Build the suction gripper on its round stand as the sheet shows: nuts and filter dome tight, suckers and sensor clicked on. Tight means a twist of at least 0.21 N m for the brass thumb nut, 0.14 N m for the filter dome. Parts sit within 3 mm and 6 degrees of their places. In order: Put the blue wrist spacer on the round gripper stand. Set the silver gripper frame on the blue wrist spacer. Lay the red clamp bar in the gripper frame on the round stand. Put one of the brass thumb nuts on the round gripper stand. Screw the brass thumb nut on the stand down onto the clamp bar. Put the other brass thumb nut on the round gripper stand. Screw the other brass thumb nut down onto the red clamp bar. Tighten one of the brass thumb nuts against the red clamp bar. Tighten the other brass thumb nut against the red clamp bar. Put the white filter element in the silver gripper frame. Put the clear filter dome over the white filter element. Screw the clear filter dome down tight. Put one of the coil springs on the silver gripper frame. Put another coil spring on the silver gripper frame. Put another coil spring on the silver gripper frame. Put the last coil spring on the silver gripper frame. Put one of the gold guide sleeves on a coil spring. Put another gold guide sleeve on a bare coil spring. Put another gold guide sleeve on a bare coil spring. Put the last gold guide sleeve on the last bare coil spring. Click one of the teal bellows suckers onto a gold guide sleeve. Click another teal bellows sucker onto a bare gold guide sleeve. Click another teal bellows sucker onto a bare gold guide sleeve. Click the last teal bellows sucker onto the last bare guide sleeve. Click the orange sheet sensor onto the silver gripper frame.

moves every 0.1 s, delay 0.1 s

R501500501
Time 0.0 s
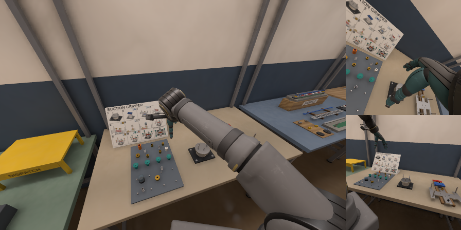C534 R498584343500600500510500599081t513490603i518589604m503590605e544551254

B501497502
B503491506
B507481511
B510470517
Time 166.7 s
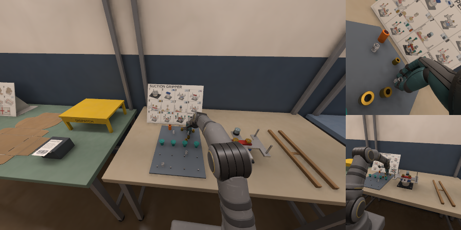C534 R526633399500600501481499598008t513525605i521547606m505545606e536565299

R501498500t502514496i499496498m500497497
R501489500t502515496i499495498m500495498
R503476499t502513496i499494498m500495498
R507459496i498492497
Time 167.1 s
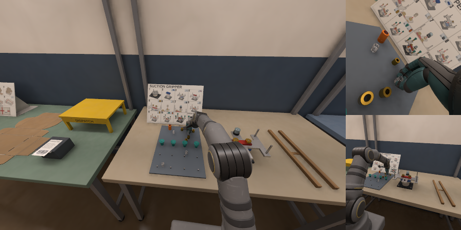C534 R526632399500600501481499598005t513529604i521548606m506545605e536565299

R513446492500501500500i498490497m499495498
R523439486500503500500i497490496m499496498
R534439480500505500500
R544444474499506500500
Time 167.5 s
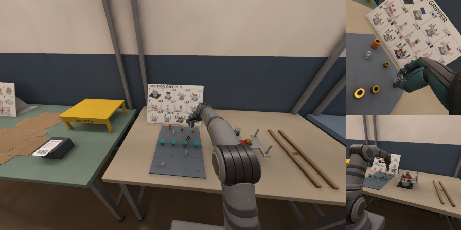C534 R530616397500600501482499598004t513530604i521549606m505543604e537561294

R551450469499506500500
R556457466499506500500i498489496m500499499
R560463464500506500500
R562469462500506500500
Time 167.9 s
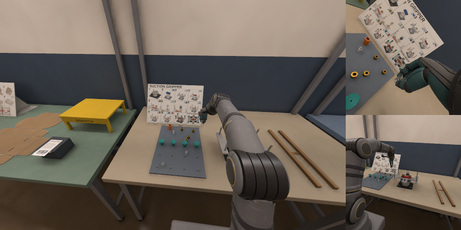C534 R546601388500600501489499599004t513530604i520549606m505543604e541556285

R563474461500506500500
R565478460499506500500
R565482460499506500500
R566486460499506500500
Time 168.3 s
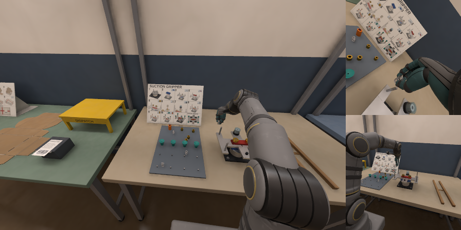C534 R565593376500600501495499600004t513530604i520549606m505543604e545552276

R566488460499506500500
R567491460500506500500t501511497m500499501
R567494459500506500500
R568498459500505500500
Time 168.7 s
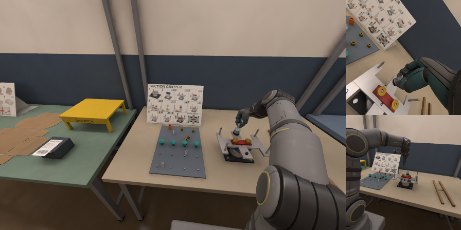C534 R583590365500600500500500600004t513530604i520549606m505543604e548551271

R567501459499505500500
R565506461
R560512464
R545518472
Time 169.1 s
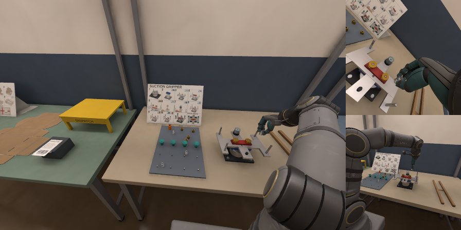C534 R606590352500600500506500600004t512530604i520548606m505544605e551552271

R529522482
R514518491
R506511497
hold
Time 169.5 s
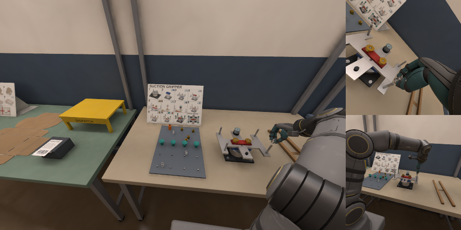C534 R615595346500600500506500600004t512530604i520548606m505544605e555552273

Rt503511496i498489496m500498499
hold
hold
hold
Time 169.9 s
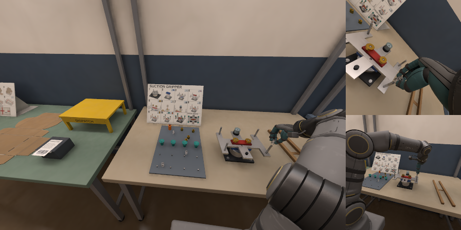C534 R616596346500600500507500600004t512530604i521548606m505544605e555553273

hold
R500500501
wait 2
R500501500502500500500
R500504499504500500500t504511496i496488495
R501506498506500499500
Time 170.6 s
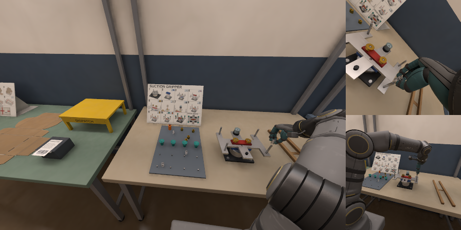C534 R616597346500600501507499600004t512530604i521548606m505544605e555553273

R501507498506500499500
R501507499
R501508499
R501508500
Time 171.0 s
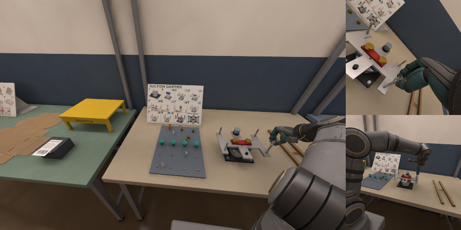C534 R616599345501600506506494600004t513529604i519548606m505543605e554552271

R500508500m501500500
R500508501
R500508501
R500508501
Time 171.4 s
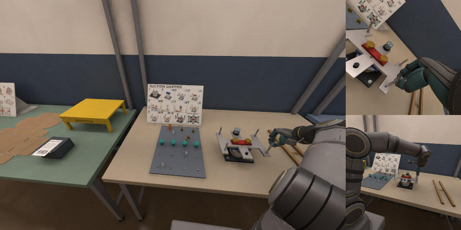C534 R616601345501600507506493600004t514529604i519548606m505543605e554552271

R500508500
R500508500
R500508500
R500508500
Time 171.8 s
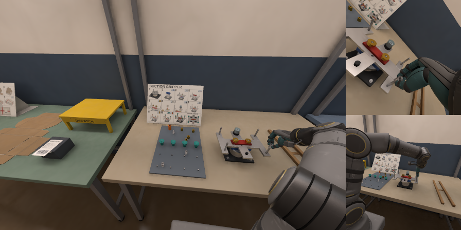C534 R616604345501600507506493600004t514529604i519548606m506543605e554552271

R501508501
R501508501
R500508501
R500508500
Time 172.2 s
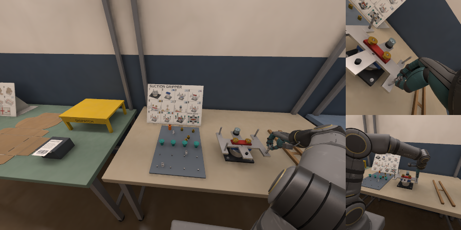C534 R616606345501600507506493600004t514529604i519548606m506543605e554552271

R500508500
R500508500t501512496m500501500
R500508501
R500508501
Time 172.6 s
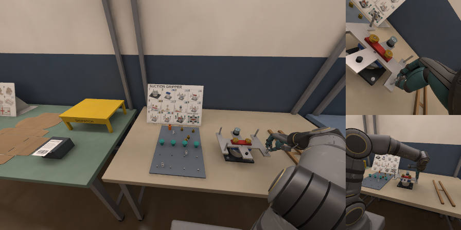C534 R616608345501600507506493600004t514529604i519548606m506543605e554552271

R500508500
R500508500
R500508500
R501508501
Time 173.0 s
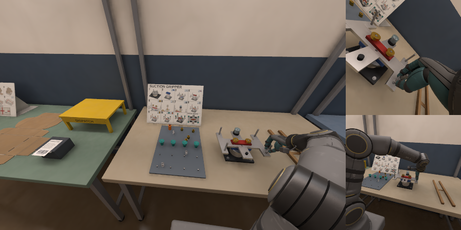C534 R616611345501600507506493600004t513529604i519548606m505544605e554552272

R501507501t501508498i499492497
R500505501t500502499i500498499
R500503500t500499500i500501500
Rt500499500i499502500m500502500
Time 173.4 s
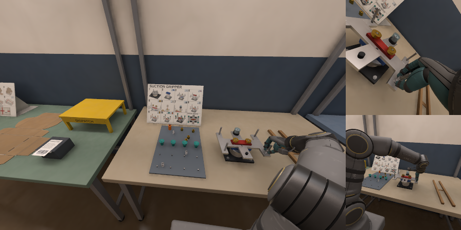C534 R616613345501600507507493600005t513529604i520549606m505544605e555552272

Rt500498500i499502500m500503500
Rt500498500i499502500m500504500
Rt500494500i500507500m500510500
Rt500494500m500510500
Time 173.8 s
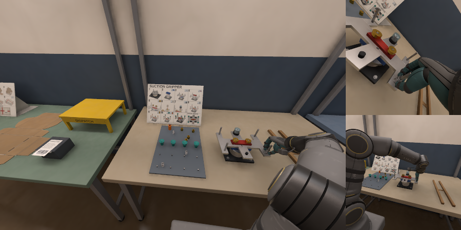C534 R616613345501600507506493600010t512526604i519551606m505546605e555552272

Rt500496500i501504499
Rt500499500
hold
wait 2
R500487501
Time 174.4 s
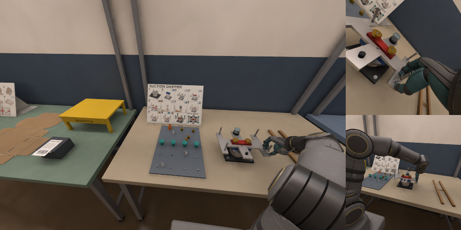C534 R616613345501600507506493600022t512522604i520556605m505556605e555552272

R500475501t500499500i500502500m500502500
R499463501
R495459501
R479461503
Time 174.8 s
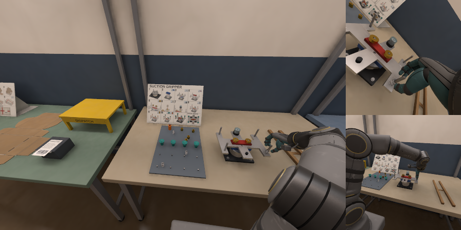C534 R616606345501600507506493600024t512521604i520558605m505558605e554552271

R460467506499499500500
R442476509499497500500
R431485511499496500500
R426492511498495500500
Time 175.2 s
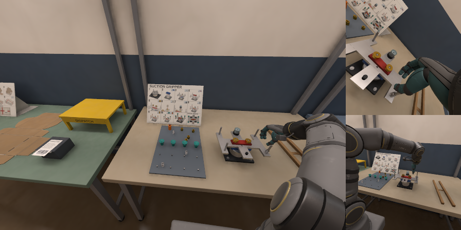C534 R604597347501600506505494600025t512521604i520558605m505558605e550550265

R424497512498494500500
R423500512498493500500e492500473
R423503512499493501500
R423506512499493501500
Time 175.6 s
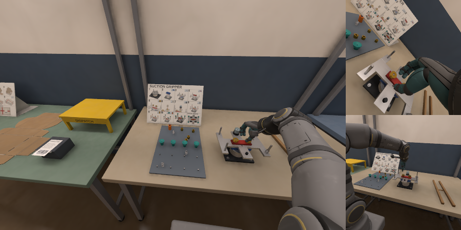C534 R584595350501600505500495600025t512521604i520558605m505558605e546550255

R424509512498493501500
R424513512498493500500
R425516512498493500500
R426520511499494500500
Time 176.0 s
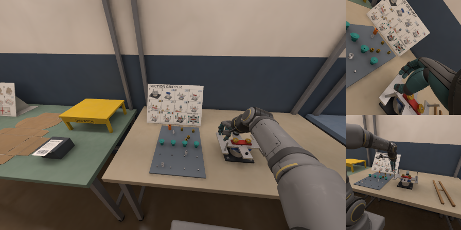C534 R557598354500600503492497600025t512521604i520558605m505558605e544550251

R427524511499494500500
R430531511499494501500
R434538510498494501500
R443547509499495501500
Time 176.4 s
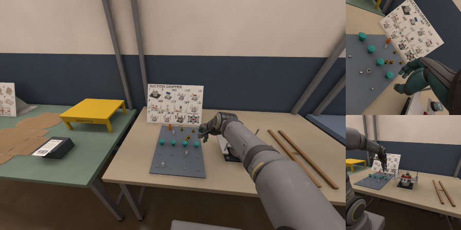C534 R537605356501600502486499599025t512521604i520558605m505558605e543550253

R453553507499496500500
R467553505
R480546502
R491531501
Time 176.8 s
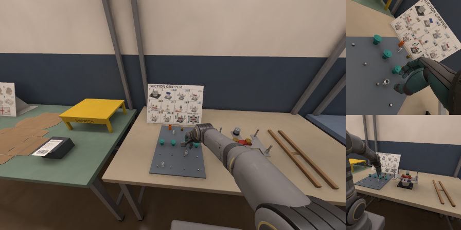C534 R521622359501600500482500598025t512521604i520558605m505558605e542550260

R497517500
hold
hold
hold
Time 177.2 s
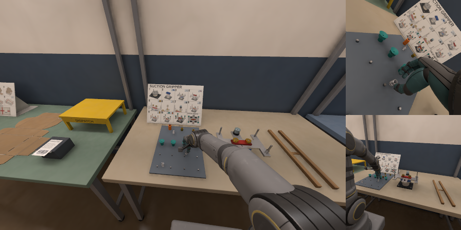C534 R519628359501600500481500598025t512521604i520558605m505558605e542550263

hold
hold
hold
R502499501
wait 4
R500506499
R500512498500499501500t500502500i500498500m500498500
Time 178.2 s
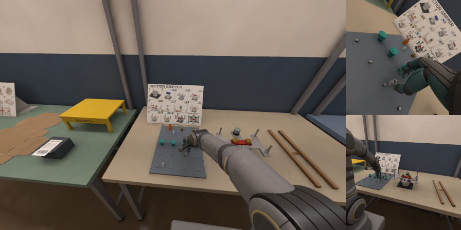C534 R519628359501600500481500598025t512521604i520558605m505558605e542550263

R500517498t500504500i500496500m500496500
R500517499
R500513500t500504500i500496500m500496500
Ri500496500m500496500
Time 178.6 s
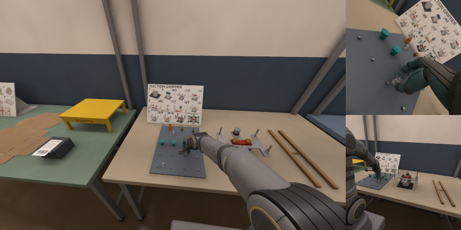C534 R519632358500600500481500598019t512524604i520555605m505555605e542550265

Rt500503500i500496500m500496500
Rt500503500i500496500m500496500
Ri500496500m500496500
Rt500503500i500496500m500496500
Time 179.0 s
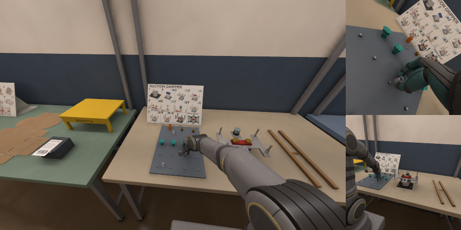C534 R519634358500600500480500598011t513527604i520551605m505551605e542550266

Rt500501500i500496500m500496500
Rt500499500i500499500m499500500
Rt501505498i499498499m500499499
Rt501511497i499497499m500497498
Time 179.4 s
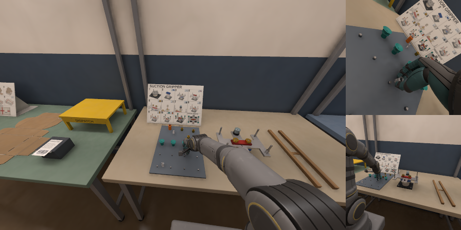C534 R519633358500600500481500598008t513527604i520548605m505548605e542550266

Rt501514495i499495498m500495497
Rt501512496
Ri499493497m499494497
Rt501510497
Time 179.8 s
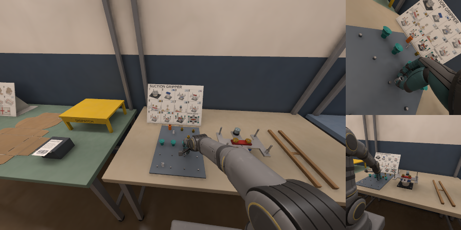C534 R519634358500600500481500598005t513530603i520548605m505548605e542550266

hold
Rm500494498
hold
hold
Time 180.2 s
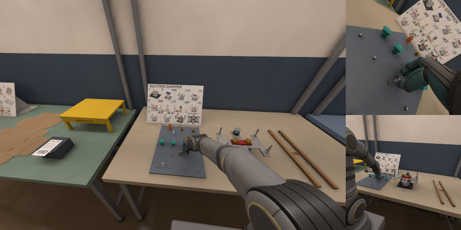C534 R519634358500600500481500598005t513530604i520548605m505547604e542550266

R503490501
R508480501
R523469504500501500500
R539463506500502500500
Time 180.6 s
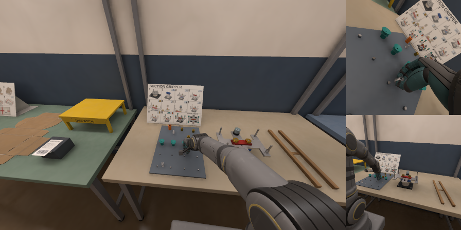C534 R519633358500600500481500598005t513530604i520547605m505547605e542550265

R553462509500504500500
R562463510500505500500
R567466510500506500500
R570468510500506500500
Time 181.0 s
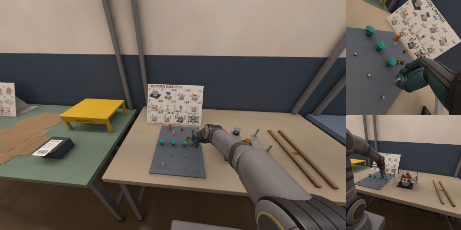C534 R530622360500600500483500599005t513530604i520547605m505547605e543550261

R571469511500506500500
R572471511500507500500
R572472511500507500500
R572473511500507500500
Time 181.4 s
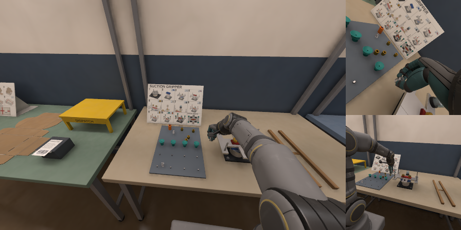C534 R554611364499600500490500600005t513530604i520547605m505547605e545550263

R572474511500507500500
R573475511500507499500
R573476511500507499500
R573478511500506499500
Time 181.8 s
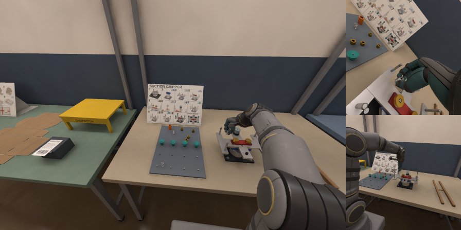C534 R576602368499600500498500600005t513530604i520547605m505547605e548551271

R574479511500506500500
R574482511500506500500
R573486511
R568492510
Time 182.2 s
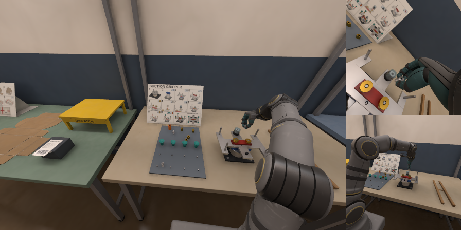C534 R598596371499600500504500600005t513530604i520547605m505547605e555556282

R552503508
R534512505
R517513503
hold
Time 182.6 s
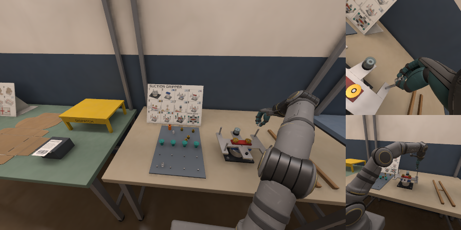C534 R615594374499600499506501600005t513530604i520547605m505547605e566565292

hold
hold
hold
hold
